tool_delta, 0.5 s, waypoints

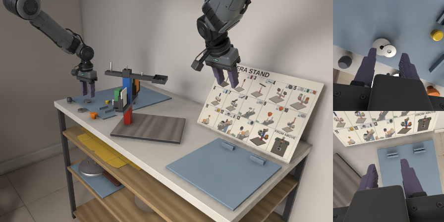R 206 234 811, 38 85 37, 69 0 -72, 43. L -379 455 1248, 0 100 0, 86 0 -51, 42. Base. Camera 511, 2 39 92, 100 -4 0

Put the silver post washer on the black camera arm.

R500500500500500498500 L499500526500500500500 B500500500
